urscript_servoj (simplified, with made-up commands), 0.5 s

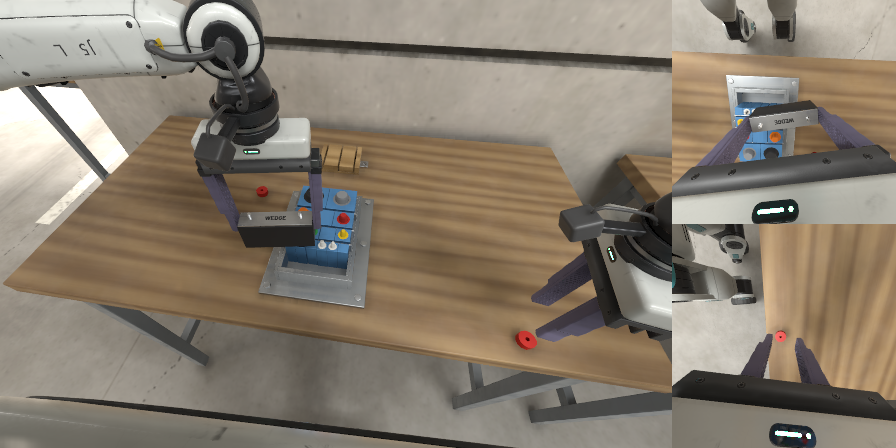R joints 87 75 -85 136 -89 92 -16, 315 -281 97, 0 0 -100, 98 -22 0, 43. L joints 104 36 -96 110 -79 89 -100, 414 130 144, 0 0 -100, -13 99 0, 119. Torso joints 373. Base. Head 5 52. Camera 145 7 485, 62 6 -78, 10 -100 0
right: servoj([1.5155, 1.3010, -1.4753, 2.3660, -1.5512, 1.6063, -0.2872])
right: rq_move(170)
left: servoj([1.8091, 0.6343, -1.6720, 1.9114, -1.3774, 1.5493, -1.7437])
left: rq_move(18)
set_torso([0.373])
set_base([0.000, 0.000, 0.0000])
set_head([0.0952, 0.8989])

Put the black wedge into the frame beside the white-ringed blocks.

right: servoj([1.5024, 1.3854, -1.4845, 2.3855, -1.5615, 1.5933, -0.3390])
left: servoj([1.8069, 0.4708, -1.6499, 1.9017, -1.3628, 1.5312, -1.7753])
left: rq_move(38)
